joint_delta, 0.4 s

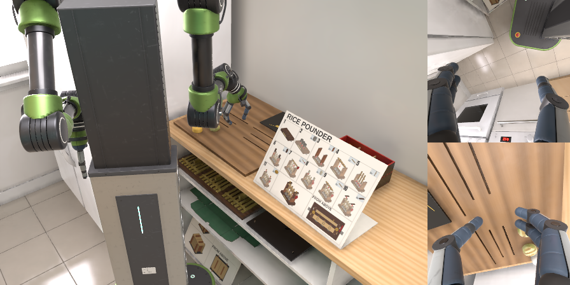R joints 14 -9 102 -34 -71 -118, 421 -367 98, 2 0 -100, -33 94 -1, 54, tips 0 -36 146, 12 35 146, -12 35 147. L joints 3 -49 131 0 -108 0, 145 224 123, 25 1 -97, -97 -5 -25, 126, tips 0 75 145, 12 -74 147, -12 -74 147. Torso joints 836. Base. Camera -1080 -183 987, 83 -5 -56, -7 -100 -2

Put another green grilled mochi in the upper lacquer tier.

R366516432506612431500t500500500i500501500m500501500
